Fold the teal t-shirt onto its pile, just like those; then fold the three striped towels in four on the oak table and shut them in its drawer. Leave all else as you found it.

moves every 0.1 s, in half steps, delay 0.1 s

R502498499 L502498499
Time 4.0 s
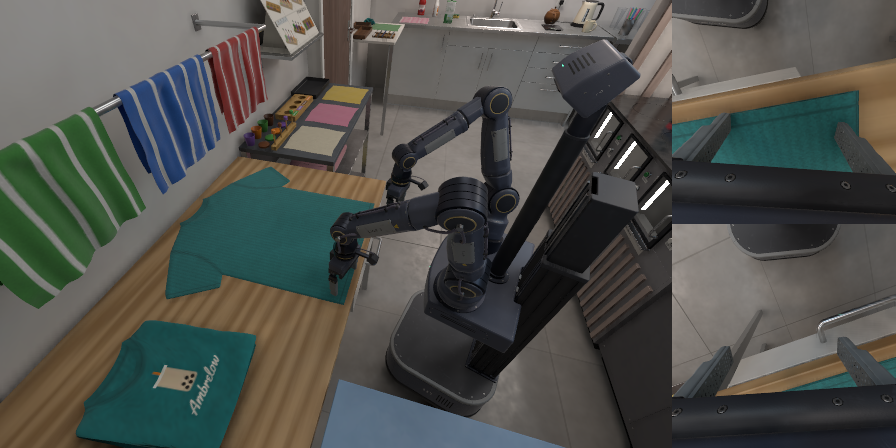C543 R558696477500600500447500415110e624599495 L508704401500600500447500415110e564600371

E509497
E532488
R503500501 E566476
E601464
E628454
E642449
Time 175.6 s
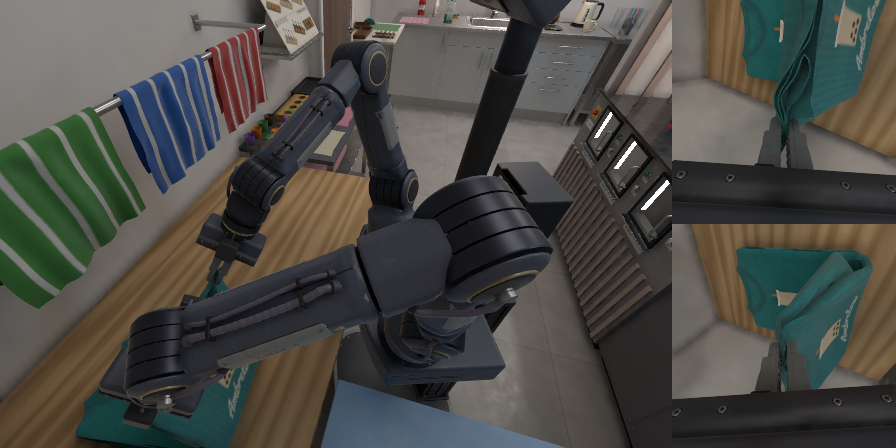C543 R438628346451584476587547488006e513550418 L430628291453588507587547487005e532550301

R465528508500500502500 L465528508
R465530508500500502500 L465530508500500502500
R467530508500500502500 L467530508
R469530509 L467530508
R471530509500500502500 L469530509502500502500
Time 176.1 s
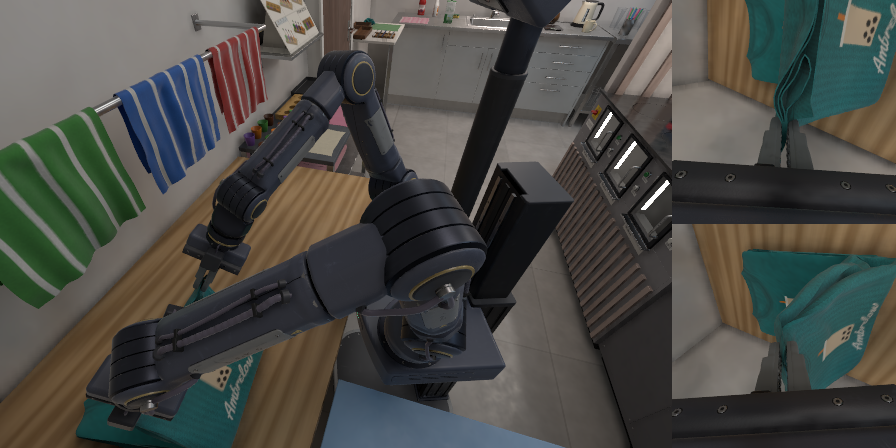C543 R429636347450583476586549488006e506553415 L421636292452587507586549487005e520552303

R473530509 L471528507
R473528507 L473526507
R475526507 L475526507
R479522506500500502500 L479524508500498502500
R489514505 L489514505
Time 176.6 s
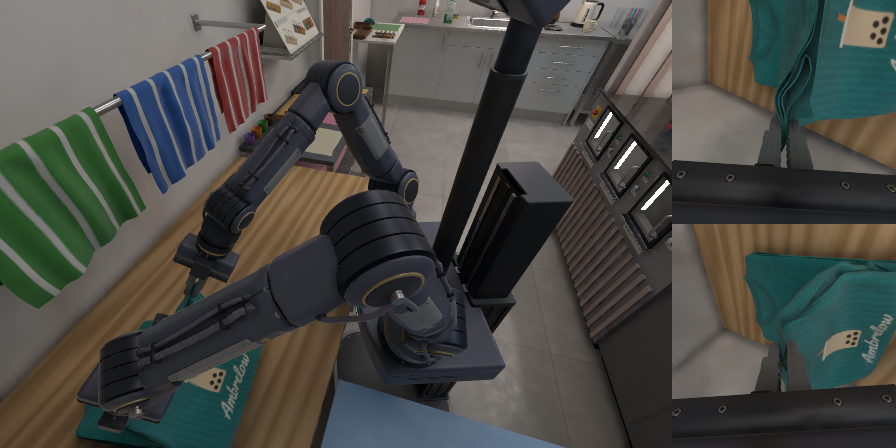C543 R421644349449583476586549488006e500557412 L413644294451587507586549487005e511556304

hold
L504496500
hold
hold
hold
hold
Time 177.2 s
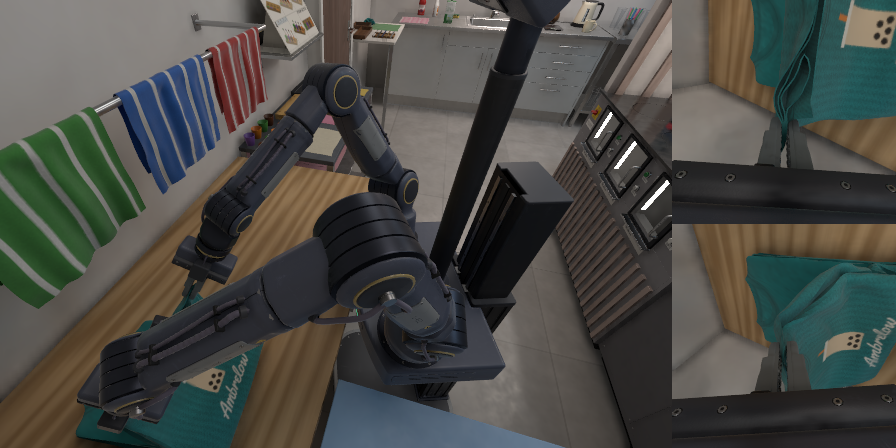C543 R420645349448582476586550488006e499558411 L412645294450587507586550488005e509557304

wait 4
R489504505 L490504503
R477508507 L477508505
R469514511 L467514508
R465516510 L465516508
R465522510 L465520508
R465526510 L463524508
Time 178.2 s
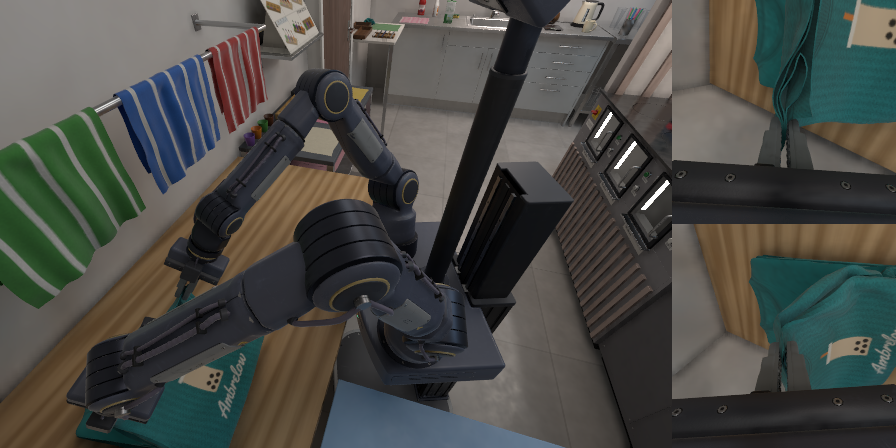C543 R414648350449582476586550488006e495561410 L406648294451587507586550488005e503560305

R463530510 L463530508500500500500
R463536510500500498500 L463536508
R463542510 L463542510
R461546510 L461546510498500500500
R461548508498500500500 L461548510498500498500
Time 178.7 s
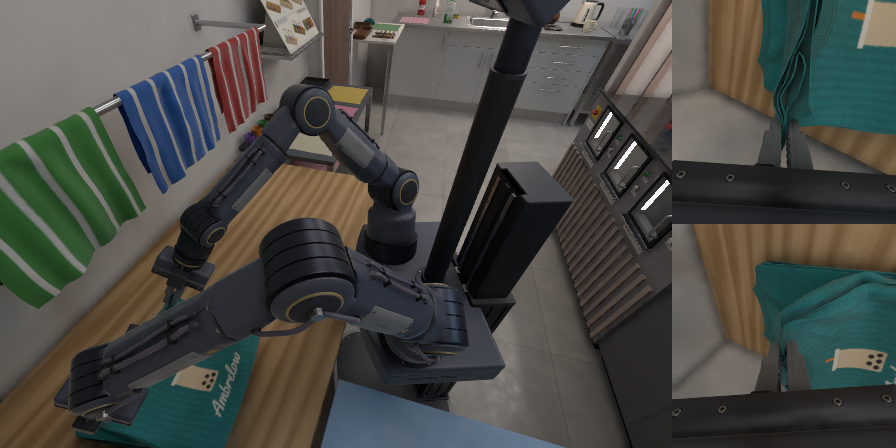C543 R404657352449583477586549488006e486568409 L396657296451587507586550488005e492568306

R461550510 L461548510
R461548510 L461548510
R459546509500500498500 L459546507
R457546509 L457546509500500498500
R456546511 L457546509
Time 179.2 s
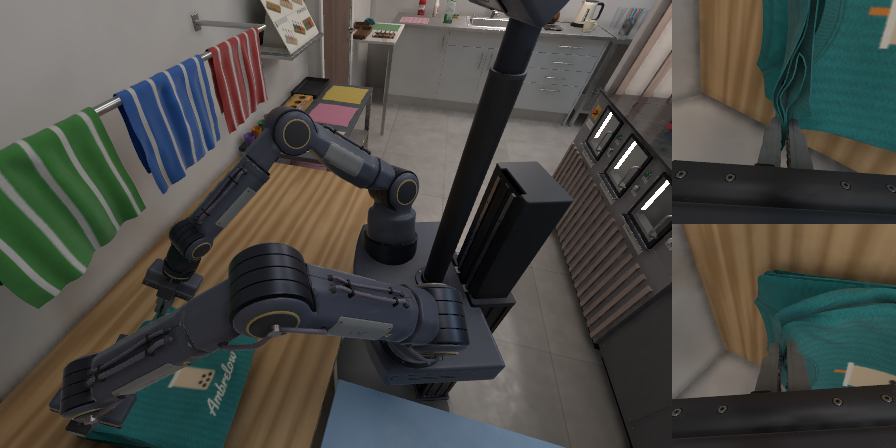C543 R393670353450583476587548487006e476580408 L385670297452588507587548487005e480580307

R461546510 L461546510
R463544508498500498500 L463544510
R463542510 L463542508500498500500
R465542510 L463540508
R467540508 L467538508498500498500
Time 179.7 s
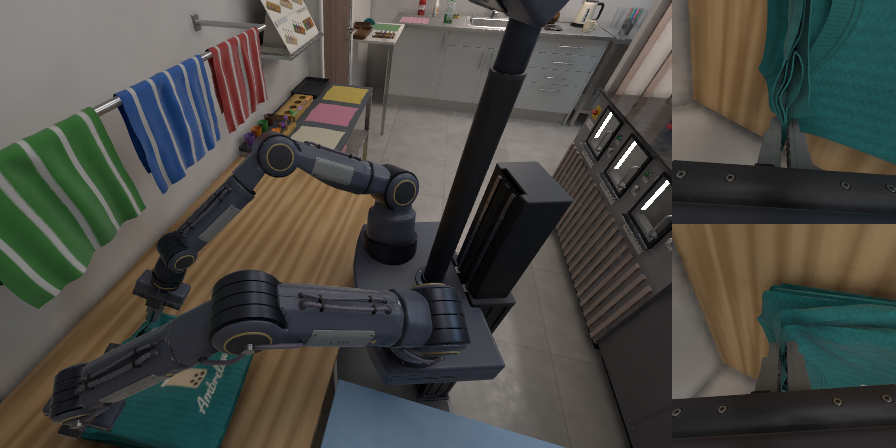C543 R382682355452584476588547487006e467594408 L374682299453588507587547488005e471595309

R469536507500500498500 L469536507
R471534507 L471534507
R473532507 L473532505
R477528505498500498500 L477526505500500498500
R481524508 L481524504498500496500
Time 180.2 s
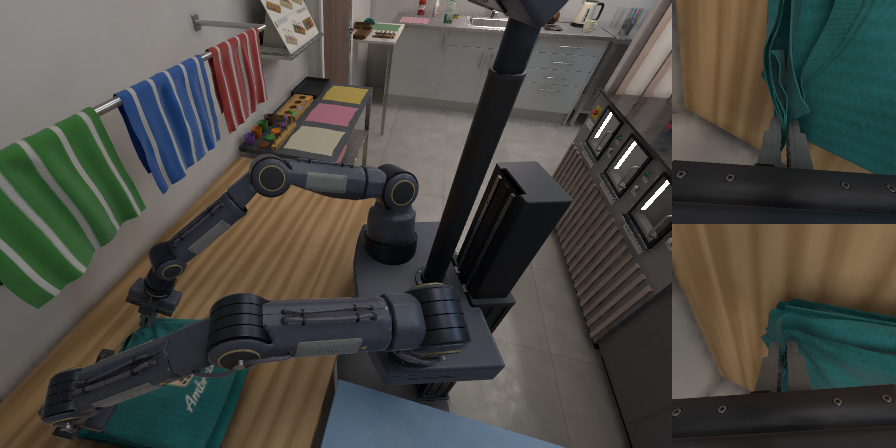C543 R373692356453585476588545487006e462608408 L365692300455589506588546487005e465612311

R489518507500500498500 L487518505
hold
hold
hold
hold
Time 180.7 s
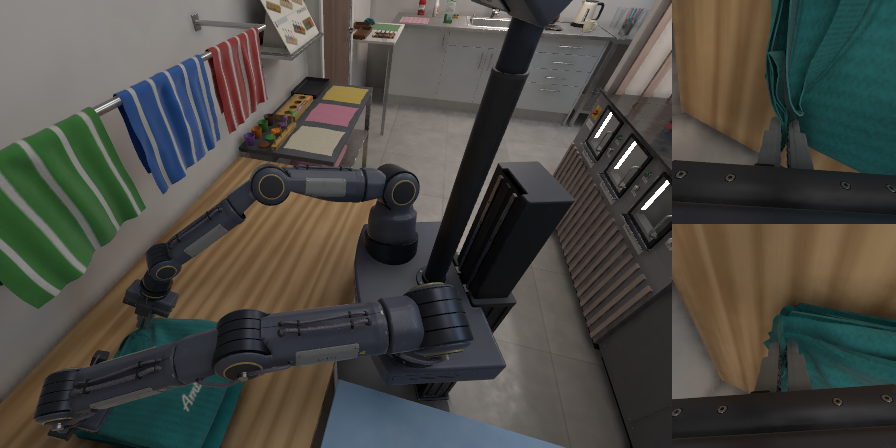C543 R371693356454585475589544487006e460614408 L362694300456590506589544487006e463624311

R508500503 L510498501
R518486502502500500500 L522484499
R528472499 L530470497502500502500
R537462496502500502500 L536460498
R543452495 L543450495500500502500
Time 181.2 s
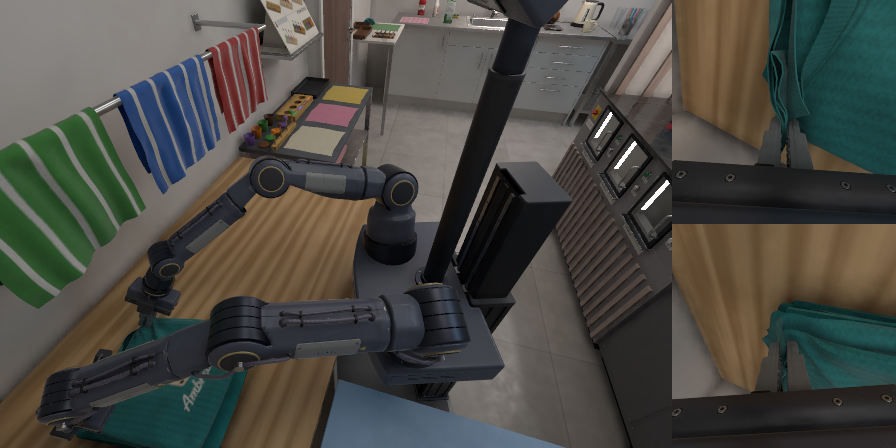C543 R374690356454585475589544487006e461608408 L366690300455589507588545487005e464613311

R543448495 L545448495
R547446493500500502500 L547446493
R549448494 L549448494500500500500
R553446490 L551446492
R553442492 L555442490502500502500
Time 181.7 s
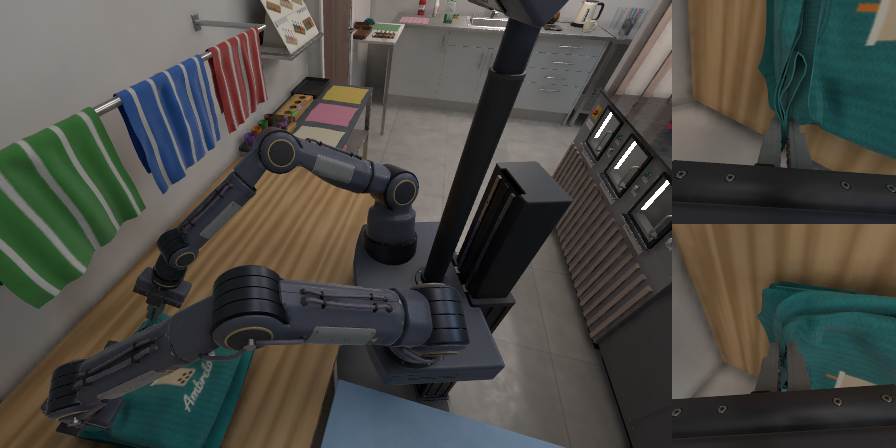C543 R384679354452584475588546487006e468591409 L376679299455589506588546487005e472592309

R557442490502500502500 L557440492
R559440491 L559440491
R562438489 L559440491
R559438493 L559438491
R561438491 L561436491
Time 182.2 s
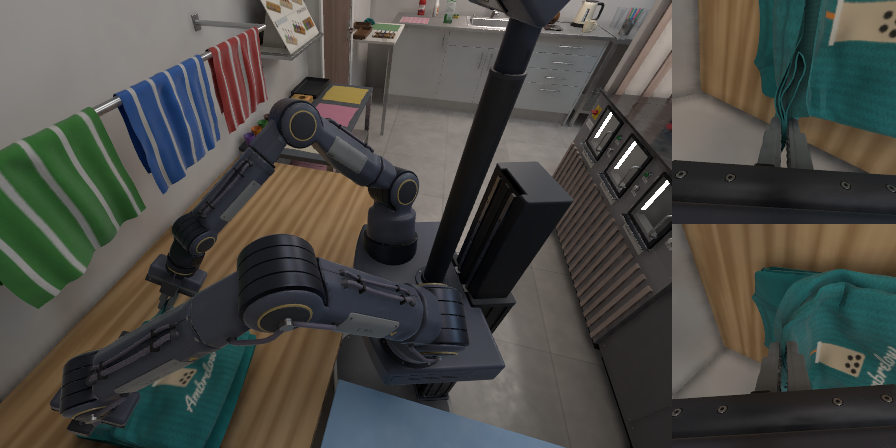C543 R398664352451584476587548487006e480574409 L390664296453588507587547487005e485574307

R563438491 L563436491
R563438491 L563438491
R561438491 L561438491
R561438491 L561438491
R563440491 L561438491
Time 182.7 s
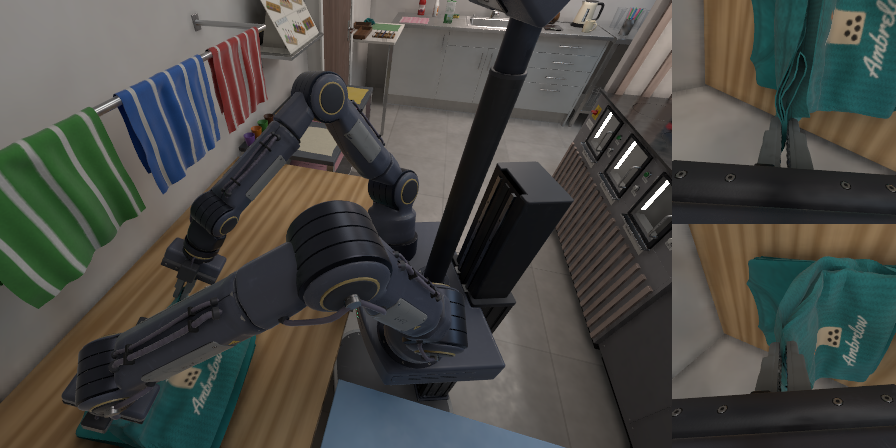C543 R415647350451584476587547487006e493562412 L407647294453588507587547487005e502561305

R563440491 L563440491
R559440491 L561440491
R555442492 L557442492
R553442492 L553442492
R549438494 L547436493
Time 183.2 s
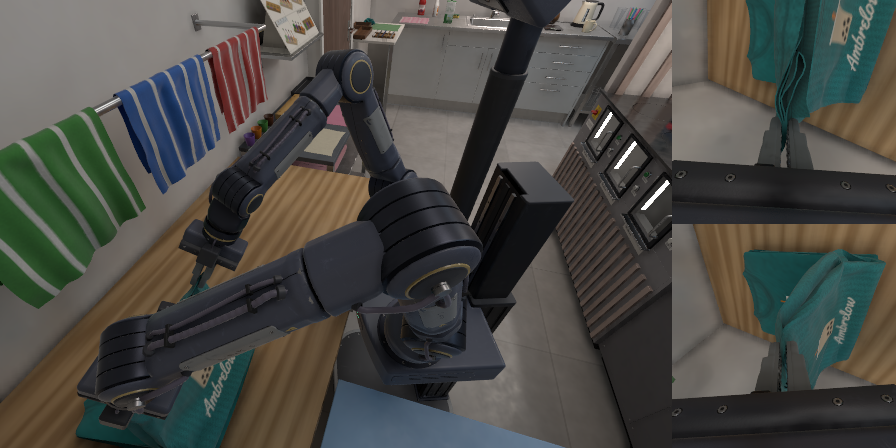C543 R430632348451584476587547487006e506554416 L422632292453588507587547487005e520552304

R545432493 L545432495
R541436495 L541436495
R541450495 L539450494
R541470495 L539468494
R543486495 L543484495
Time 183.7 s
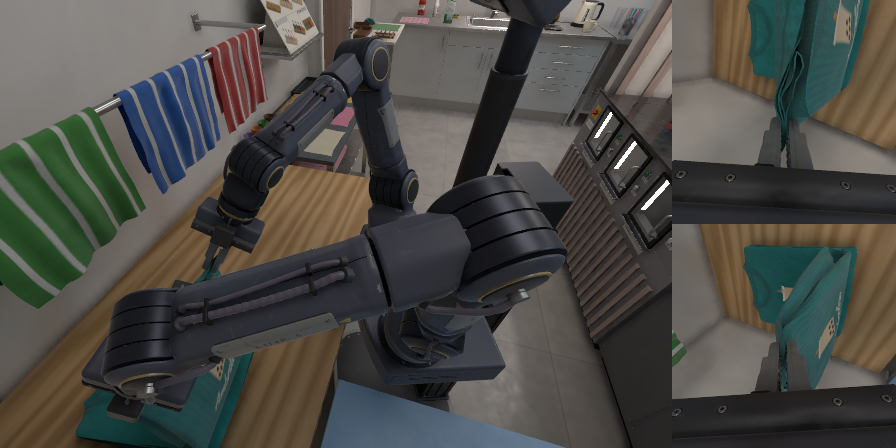C543 R441618346451584476587547487006e514550421 L433618290454588507587547487005e534550301

R545496495 L547496495
R543500495 L543500495
R530502497 L528500497
L512500501
hold
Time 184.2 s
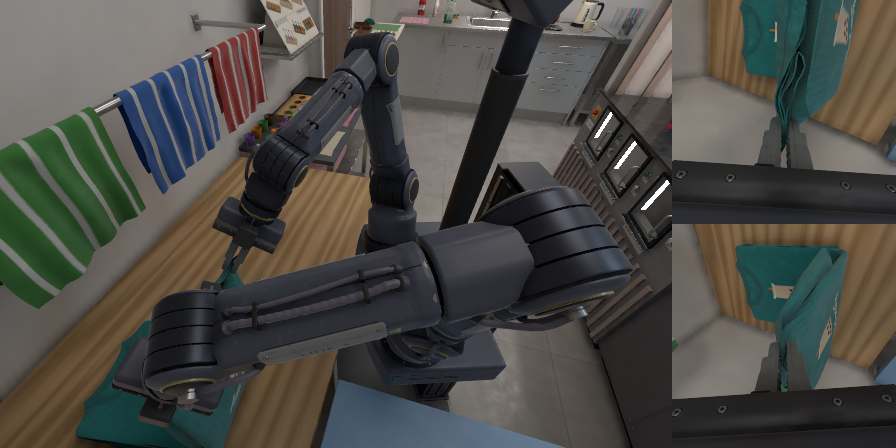C543 R450617345451584476587547487006e519548423 L442617289454588507587547487005e545550297

hold
hold
R496506504 L496506502
R487516505 L488516503
R481524506 L481522506
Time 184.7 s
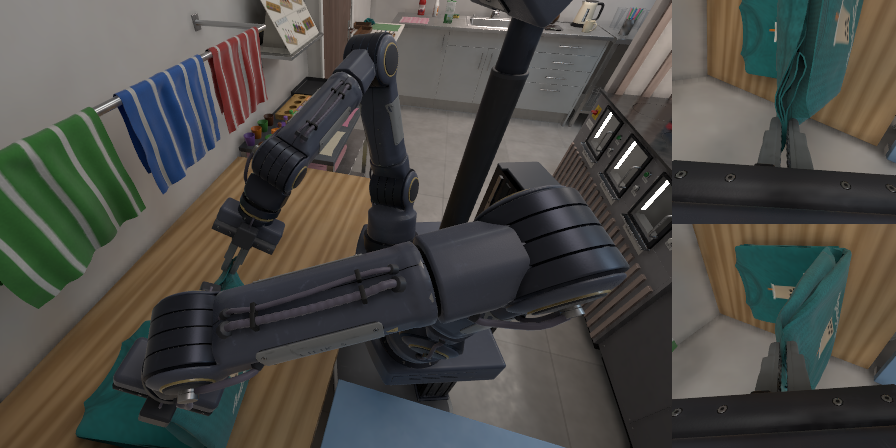C543 R449618345451584476587547487006e519548423 L441618289454588507587547487005e544550298

R479524506 L479524508
R479526508 L479524506
R477528507 L477526505
R473530509 L471528507
R469530509 L469530509
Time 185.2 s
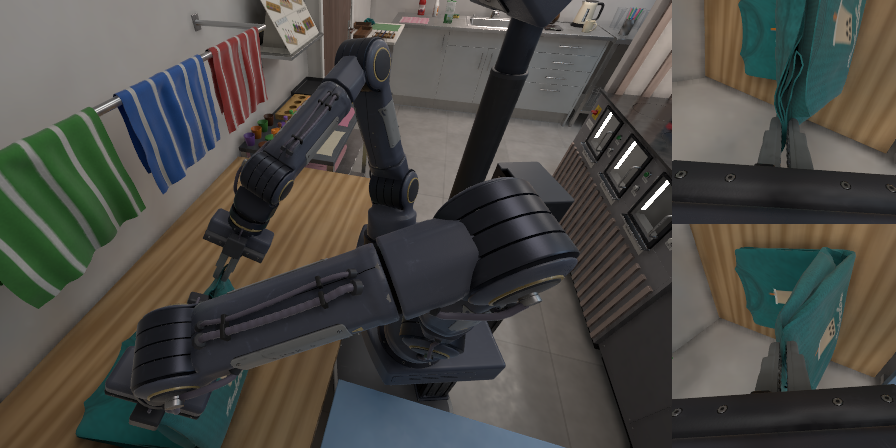C543 R443625346451584476587547487006e515550420 L435625290454588507588547487005e536550300

R467532508 L467532508
R467532508 L467532508
R465534510 L465534508
R465536510 L467536508
R465540508 L465540510
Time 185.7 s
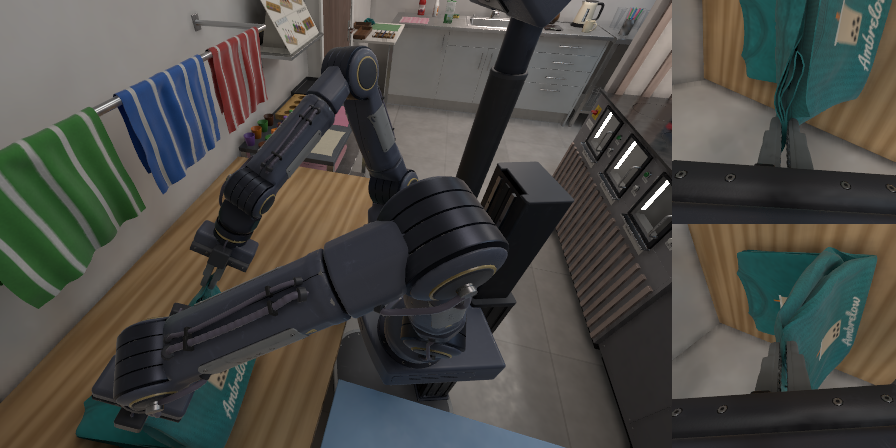C543 R433634347451584476587547487006e508552417 L425634291454589507588547487005e524551302

R465540508 L465540510
R465542510 L463542510
R463544510 L463542508
R463544508 L463542510
R461542510 L463544510
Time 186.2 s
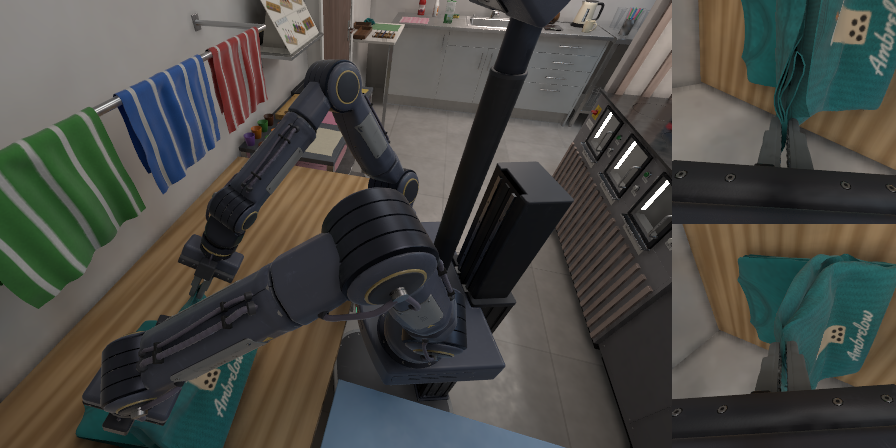C543 R423646349451584476587547487006e500557413 L415645293454589507588546487005e511556304

R461544510498498500500 L461544510
R461544510 L461544508
R463544508500500498500 L461544510
R463544508 L461544508498500500500
R461544510 L461542510
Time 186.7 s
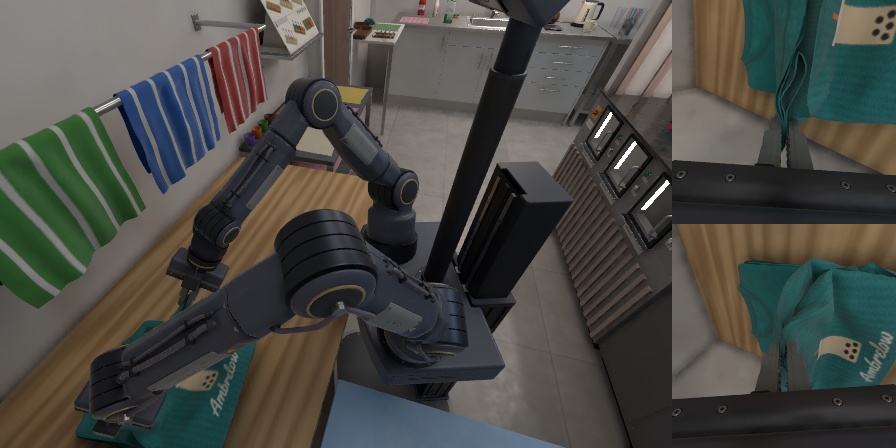C543 R413657350452585476588546487006e490564410 L404658295454589507588546487005e498563305

R460544512498500500500 L463542510
R463544510 L463542510500500498500
R463544510498500498500 L463542510
R463542508 L463542508500500498500
R465540508500500498500 L463542508
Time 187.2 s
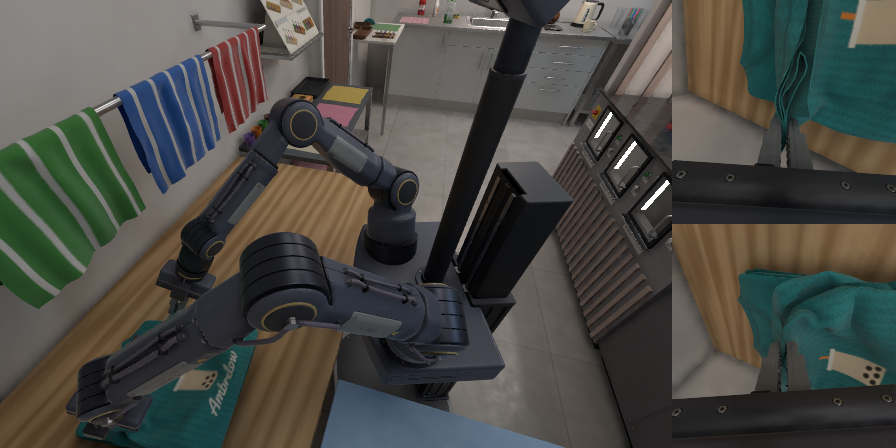C543 R403668351453585475588545487006e480574409 L395668296456589507588545487005e486573306

R465540508500500498500 L465540508498500498500
R467538508498500498500 L467538508
R467538508498500498500 L467536508498500498500
R469536509 L467534508
R469532509500500498500 L469532507500498498500
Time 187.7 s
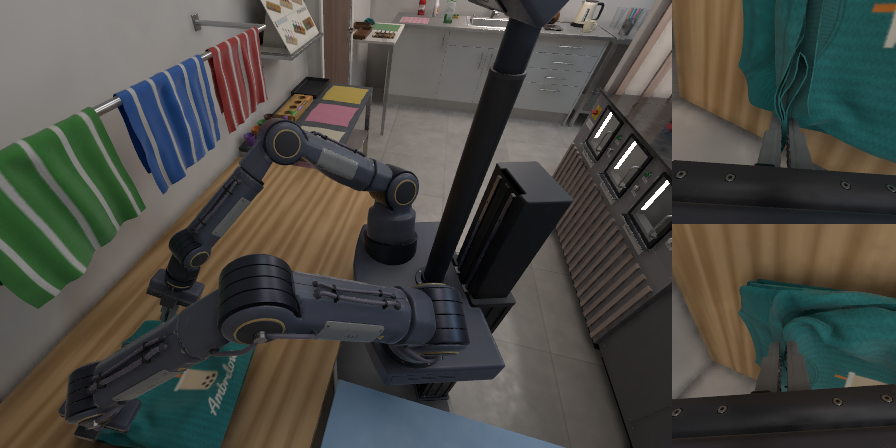C543 R394679353455586475589543487006e471585409 L385679297457590506589543487005e476585308

R469530509498500496500 L471530507500500498500
R469528507 L471528507498500498500
R471526507498500496500 L471526507498500496500
R475522505 L473522507
R477522507500500498500 L475520505498500498500
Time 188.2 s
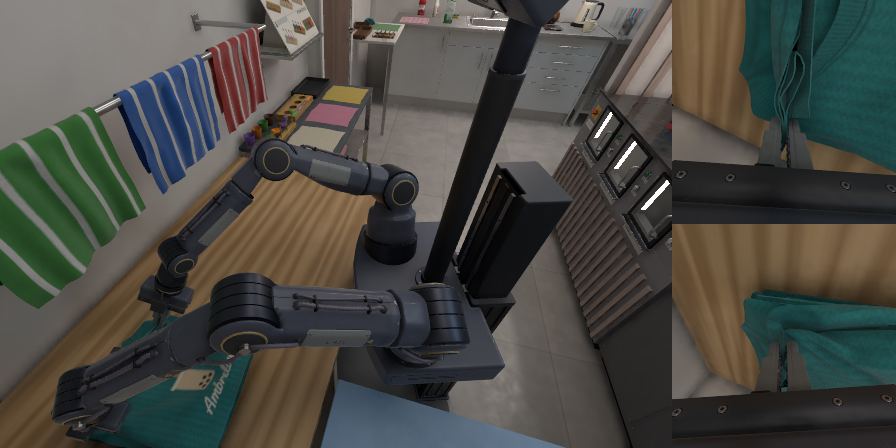C543 R384687354458587475591540487006e465597410 L376688299460592506591540487005e469597310

R479520506500500496500 L477520505498500498500
R481518506498500496500 L481518504498500496500
R489510505 L490510503
hold
R502498502
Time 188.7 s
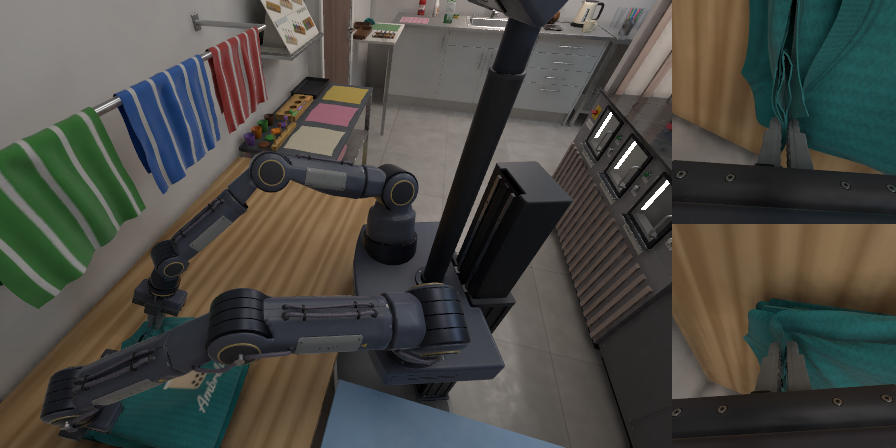C543 R380692355460588474592538487006e462606410 L371692299463593505592538487005e465609312

hold
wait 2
R502500502500500498514 L504500500500500500515
hold
hold
L502498502
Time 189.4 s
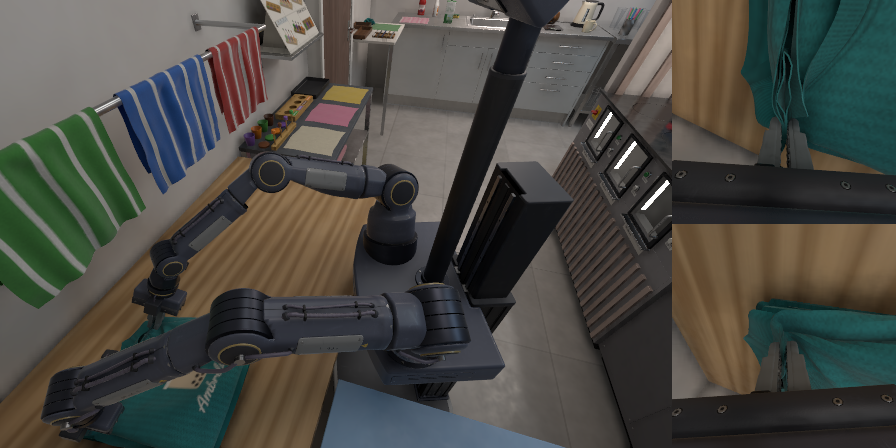C543 R380692355461588474592537487006e462606410 L371692299463593505592538487005e465609311

hold
hold
R502496500502500502500 L500496502
R496494502502500504500 L496494502500500502500
R492492503 L492494503502500504500
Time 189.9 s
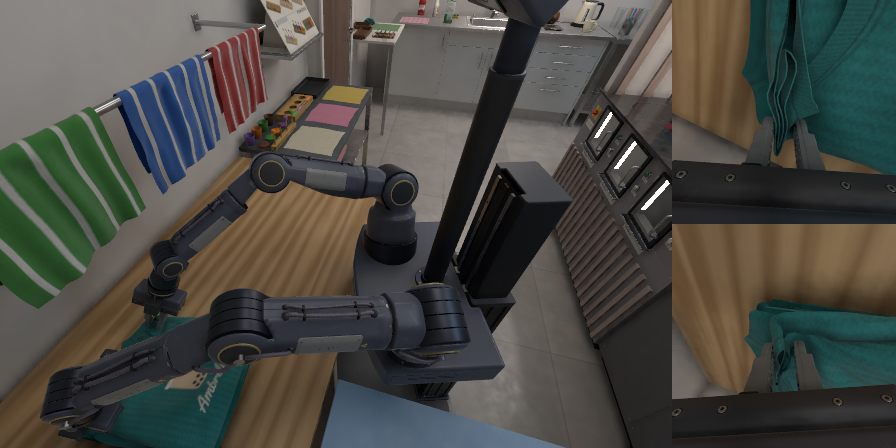C543 R379692355460588475592538487020e462606410 L371692300463593505592538487020e465609312

R487492505500500504500 L489492505502500504500
R487494505500500504500 L487492505502500504500
R485494504501500506500 L487494505499500506500
R485494504501500506500 L485494504501500506500
R483494504501500506500 L483494504501500506500
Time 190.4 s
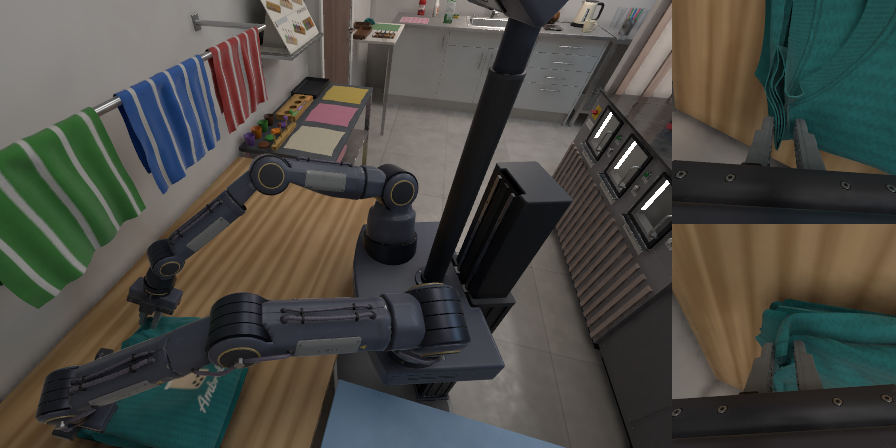C543 R375691356457587475590541487020e461607410 L367691300459591506590542487020e465611311

R481496506501500508500 L481496504501500508500
R479498506501500508500 L481498506501500508500
R479496506501500508500 L479496506501500508500
R479496504501500508500 L479496506501500508500
R481492504501500510500 L483492506501500510500
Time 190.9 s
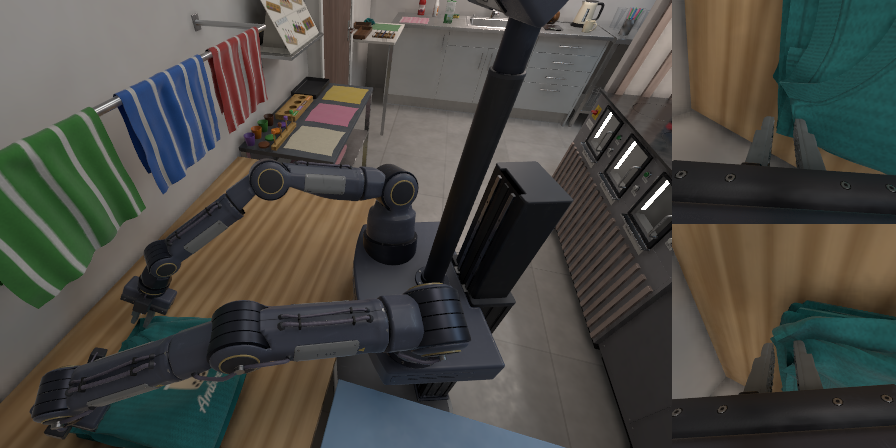C543 R370690357451584476587547488020e461610408 L361690301453588507587547487020e464617311

R488488503501500510500 L487488505501500510500
R491478505503500512500 L492478503503500512500
R492468503503500512500 L494468503503500512500
R500458500501500510500 L502456502501500510500
R516454500 L516452500
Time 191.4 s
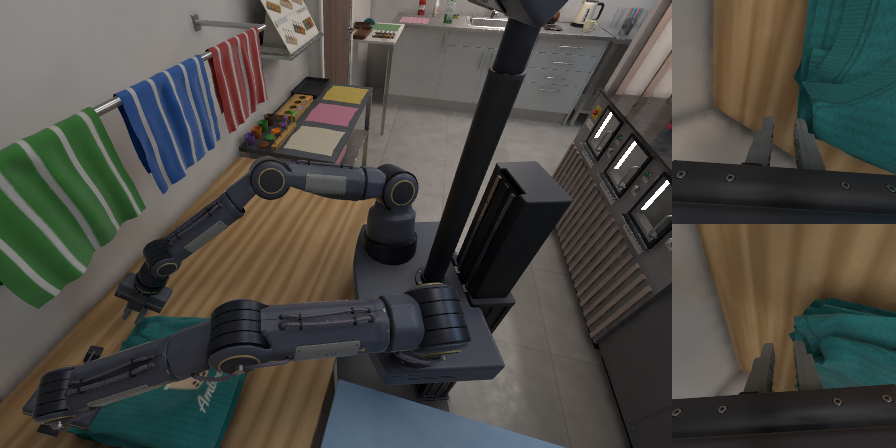C543 R366685357443579477582555488020e462608407 L358685301445583508582555488020e464615311

R539446496500500500500 L539446494500500500500
R565442491500500496500 L566440489500500496500
R586436486500500496500 L586436486
R594440485498500496500 L596440485498500496500
R595448483499500494500 L596448487499500494500
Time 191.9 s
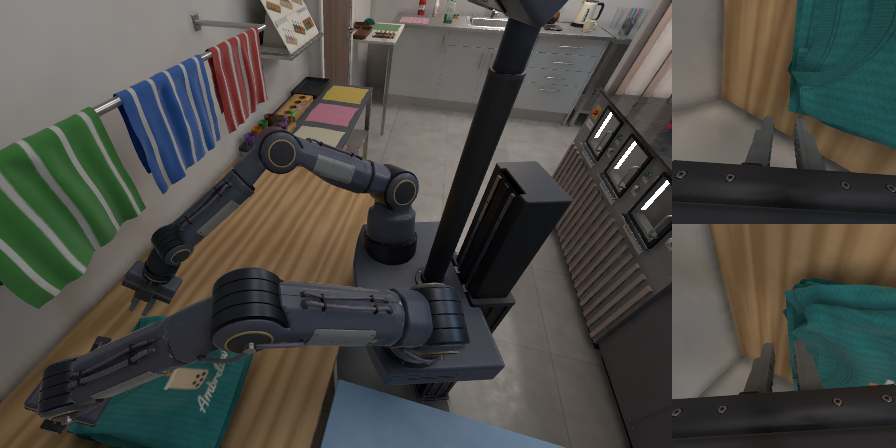C543 R380671355444579477583555488020e469590408 L372671299445583508582555488020e472592308

R588458486499500492500 L588456486499500492500
R582466487499500492500 L580466485499500492500
R580470487499500492500 L580472487499500492500
R576476489499500492500 L576476489499500492500
R572480490499500492500 L572480488499500492500
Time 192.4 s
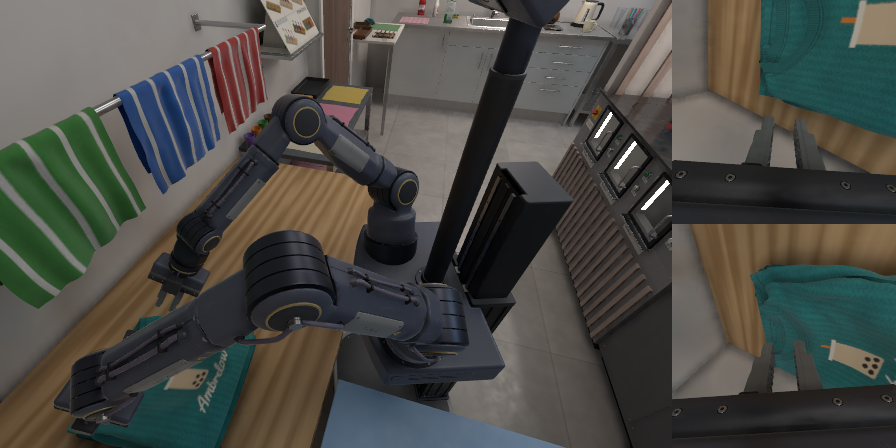C543 R401662352449582476586550488020e482572409 L393662296450586507585551488020e488572306

R555486492 L555486490499500494500
R531492495 L530492497498500496500
hold
hold
hold
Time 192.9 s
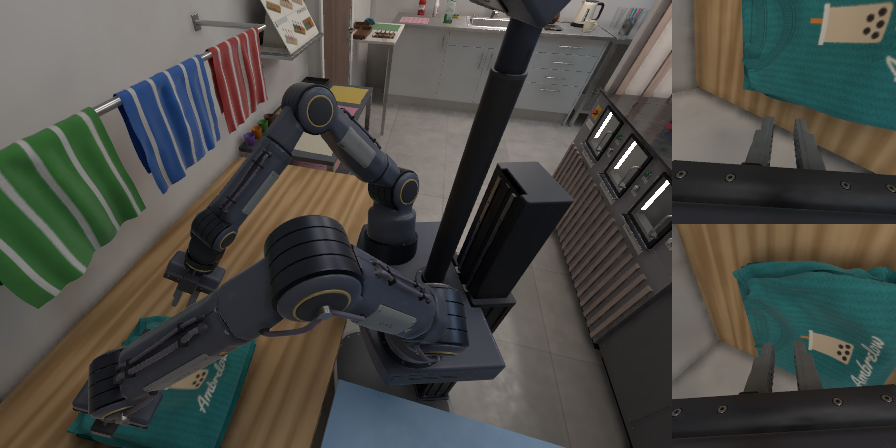C543 R410660351451584476587547487020e488567409 L402660295453588506587547487020e495566305

hold
B500500499
B495498491
B486495475
B475491457
B468488443
